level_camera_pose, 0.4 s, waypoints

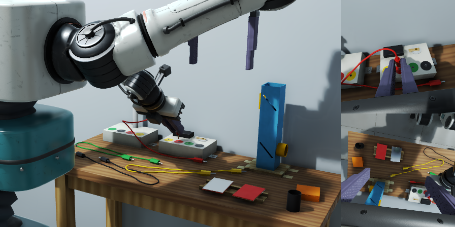R 120 179 1145, 0 100 0, -89 0 46, 128. L 26 415 1379, 37 64 67, 88 0 -48, 13. Base. Camera 493, 1 26 97, 100 -2 0
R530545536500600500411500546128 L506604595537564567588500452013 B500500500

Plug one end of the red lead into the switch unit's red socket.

L506604595537564567587500451000
